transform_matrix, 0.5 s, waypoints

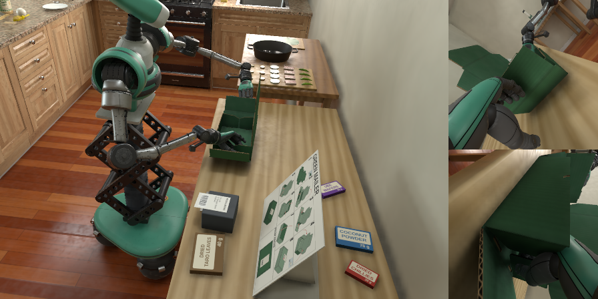R 499 -114 25, 77 -13 -62, 15 99 -2, 0, tips 15 38 124, 21 50 125, 3 49 124, -12 48 120, -28 87 110. L 506 242 75, 22 -47 -85, 14 88 -45, 74, tips 15 -1 125, 21 -90 125, 4 -91 125, -12 -92 122, -27 -91 108. Base. Camera 518 -1400 935, -5 82 -57, 99 10 5
right matrix: -0.618 0.146 0.773 0.499 0.072 0.989 -0.129 -0.114 -0.783 -0.024 -0.621 0.025; gripper: 0.000; thumb: 0.015 0.038 0.124; index: 0.021 0.050 0.125; middle: 0.003 0.049 0.124; ring: -0.012 0.048 0.120; little: -0.028 0.087 0.110
left matrix: -0.965 0.135 0.224 0.506 0.015 0.883 -0.469 0.242 -0.262 -0.450 -0.854 0.075; gripper: 0.074; thumb: 0.015 -0.001 0.125; index: 0.021 -0.090 0.125; middle: 0.004 -0.091 0.125; ring: -0.012 -0.092 0.122; little: -0.027 -0.091 0.108
base: 0.000 0.000 0.000

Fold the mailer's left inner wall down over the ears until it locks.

right matrix: -0.603 0.150 0.784 0.499 0.069 0.988 -0.136 -0.115 -0.795 -0.027 -0.606 0.013; thumb: 0.020 0.074 0.104; index: 0.019 0.028 0.115; middle: 0.005 0.040 0.119; ring: -0.012 0.046 0.119; little: -0.028 0.086 0.110
left matrix: -0.941 0.169 0.293 0.505 0.014 0.886 -0.464 0.175 -0.338 -0.432 -0.836 0.111; gripper: 0.070; thumb: 0.015 -0.008 0.125; index: 0.021 -0.085 0.126; middle: 0.004 -0.086 0.126; ring: -0.012 -0.087 0.122; little: -0.027 -0.089 0.109
